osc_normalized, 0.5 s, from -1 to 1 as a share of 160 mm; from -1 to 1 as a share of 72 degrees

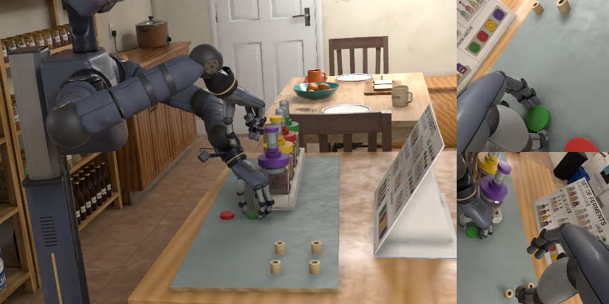R 460 -411 284, 0 1 -100, 77 64 0, 50, tips 15 15 125, 23 79 125, 6 79 126, -10 41 66, -22 39 60. L 480 -229 29, 0 1 -100, -76 65 1, 39, tips 15 -19 124, 23 -73 126, 7 -73 125, -10 -41 66, -21 -40 59. Base. Camera 399 -1856 669, 2 96 -28, 100 -4 -8

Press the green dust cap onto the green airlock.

[0.000, 0.000, 0.000, 0.000, 0.000, 0.000, -0.05, 0.000, 0.000, 0.000, 0.000, 0.000, 0.000, 0.000, 0.000, 0.000, 0.000, 0.000, 0.000, 0.000, 0.000, 0.000, -0.001, 0.001, -0.018, -0.006, -0.001, 0.000, 0.59, 0.000, -0.018, -0.005, 0.001, 0.023, -0.005, 0.000, 0.014, -0.004, 0.000, 0.000, 0.000, 0.000, 0.000, 0.000, 0.000, 0.000, 0.000]
